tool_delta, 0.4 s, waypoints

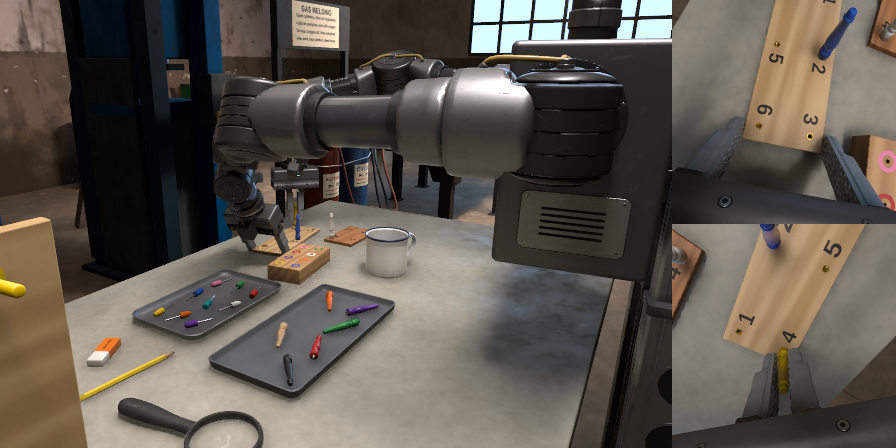R -100 359 1243, 0 100 0, -96 0 -27, 11. L -146 380 1064, 21 85 49, 92 0 -39, 75. Base. Camera 397, 0 29 96, 100 0 0

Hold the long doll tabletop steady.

R500500501500500605498 L500499501500500499495 B500500500
